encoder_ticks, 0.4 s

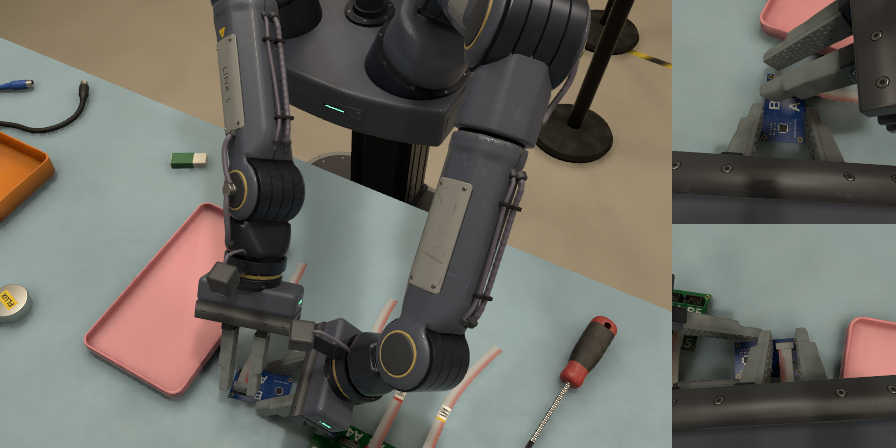R joints -46 80 -16 56 -37 22 51, 636 228 35, 63 23 -74, 35 -94 0, 22. L joints 21 56 -3 67 36 58 64, 616 259 16, 25 -67 -70, -94 -35 0, 39. Torso joints 479. Camera 827 485 719, -51 -33 -79, -54 84 0
1527,2960,1864,2681,1630,2299,2627,22,2291,2688,2010,2810,2461,2702,2780,39,479

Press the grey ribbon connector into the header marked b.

1537,2941,1867,2698,1629,2294,2614,22,2290,2694,2008,2812,2459,2692,2777,0,478
